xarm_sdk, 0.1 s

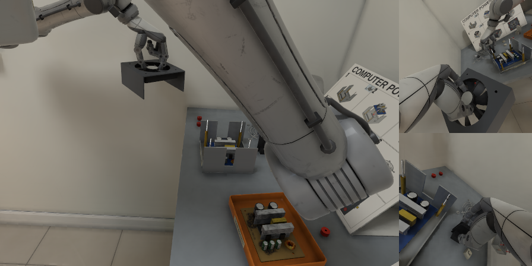R 657 -206 40, 0 0 -100, 74 67 0, 21, tips 16 32 134, 26 70 136, 7 70 135, -11 43 72. L 530 163 208, 0 0 -100, -83 56 1, 22, tips 14 -24 134, 16 -75 135, 7 -49 67, -11 -47 60. Base. Camera -1 -447 438, 69 52 -50, 63 -77 7
right.set_servo_cartesian([657.2, -205.9, 40.1, -179.9, 0.1, 132.0])
right.set_gripper_position(175)
right.move_thumb(15.5, 32.1, 133.8)
right.move_index(25.6, 69.9, 135.6)
right.move_middle(6.9, 69.5, 135.4)
right.move_ring(-10.8, 43.3, 71.6)
left.set_servo_cartesian([530.0, 163.4, 207.9, 179.7, 0.0, -124.3])
left.set_gripper_position(179)
left.move_thumb(14.2, -23.9, 133.6)
left.move_index(16.5, -75.2, 135.0)
left.move_middle(6.8, -48.8, 67.5)
left.move_ring(-10.9, -46.9, 60.3)
base.move(0.0, 0.0, 0.0)

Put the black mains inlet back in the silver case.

right.set_servo_cartesian([657.5, -206.0, 38.4, -180.0, 0.3, 132.0])
right.set_gripper_position(174)
right.move_thumb(15.7, 31.9, 133.9)
right.move_index(26.0, 69.8, 135.4)
right.move_middle(6.6, 69.6, 134.7)
right.move_ring(-10.7, 43.3, 71.7)
left.set_servo_cartesian([529.8, 163.4, 209.0, 179.7, 0.0, -124.3])
left.set_gripper_position(56)
left.move_thumb(5.2, -52.9, 124.0)
left.move_index(20.4, -47.7, 125.3)
left.move_middle(6.9, -48.1, 67.7)
left.move_ring(-10.9, -47.0, 60.3)
